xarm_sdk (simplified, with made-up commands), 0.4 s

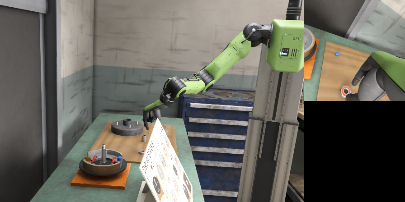R 464 -545 978, 2 3 -100, -19 -98 -3, 11, tips 15 29 125, 15 65 126, 6 44 74, -10 40 66. Base. Camera 1630 -168 1380, -93 -30 -22, -32 94 6
arm.set_servo_cartesian([463.9, -545.3, 977.7, -178.3, -1.0, -11.2])
arm.set_gripper_position(94)
arm.move_thumb(15.3, 28.9, 124.6)
arm.move_index(15.0, 65.2, 125.7)
arm.move_middle(6.1, 43.8, 73.7)
arm.move_ring(-9.9, 40.0, 65.7)
base.move(0.0, 0.0, 0.0)

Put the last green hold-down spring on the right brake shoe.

arm.set_servo_cartesian([462.6, -546.6, 978.1, -178.4, -1.4, -11.7])
arm.set_gripper_position(100)
arm.move_thumb(15.4, 28.8, 124.6)
arm.move_index(14.8, 65.0, 125.7)
arm.move_middle(6.0, 44.1, 73.7)
arm.move_ring(-9.9, 40.0, 65.8)
base.move(0.0, 0.0, 2.1)
